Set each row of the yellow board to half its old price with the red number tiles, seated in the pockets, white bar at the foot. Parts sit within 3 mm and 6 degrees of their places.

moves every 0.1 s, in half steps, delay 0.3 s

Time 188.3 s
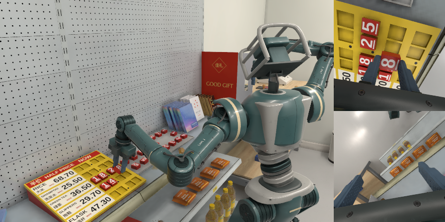C517 R632579611500600500407500462110e700536580 L447641491478597509579523443035e510610436

L501502501
L503514508
L504528514499500499500
L502534515
L501534514
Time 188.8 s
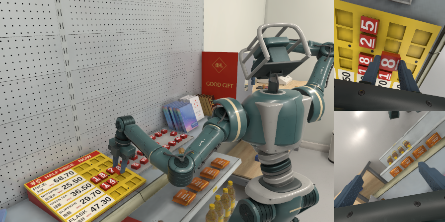C517 R632579611500600500407500462110e700536580 L447642492478597509578523442035e510610436

L500526508e501508501
L500518503
L501512501
L504506501
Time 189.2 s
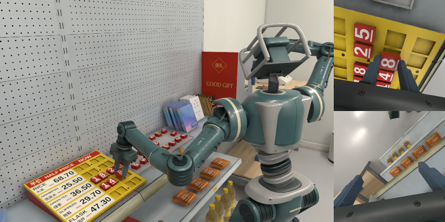C517 R632579611500600500407500462110e700536580 L448649494479597508579522442035e510610437

L501506501500500497500
L499506501501500493500
L497508500502502489500
L497506500502502489500
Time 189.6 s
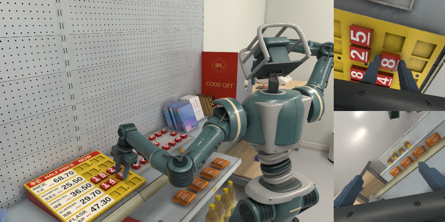C517 R632579611500600500407500462110e700536580 L448651495479597508579522442035e510610437

L497502500501500493500
hold
hold
L500500500500500500515
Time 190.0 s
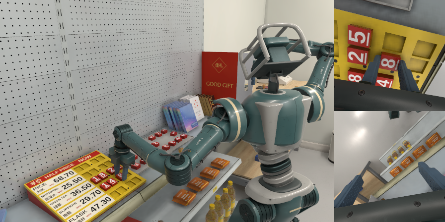C517 R632579611500600500407500462110e700536580 L447652495487599509580516442035e508610438

hold
hold
hold
hold
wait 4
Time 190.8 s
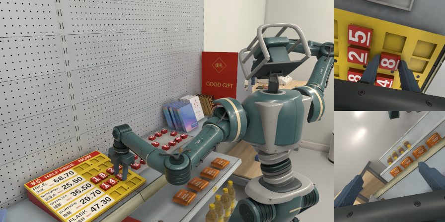C517 R632579611500600500407500462110e700536580 L447652495487599509580516442047e508610438

hold
L506480505
L516460515e493498505
L537458552499502499500e478492515
L555468592497502495500e459484531
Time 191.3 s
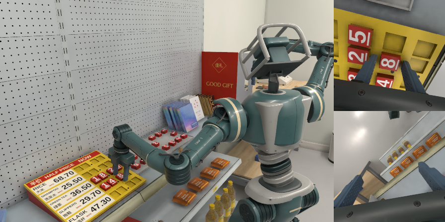C517 R632579611500600500407500462110e700536580 L448651495487599510580516442050e508609438

L564482611495502493500e446476546
L566494618497502495500e441468554
L568502619497502495500e436460569
L568504619495502493500e434452583
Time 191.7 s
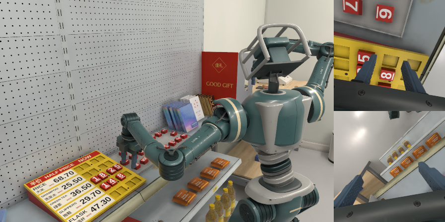C517 R632579611500600500407500462110e700536580 L458643512489599508580513441050e500606444

L566508621497502492500
L566510621497502492500
L569512621497502492500
L568514619497502492500
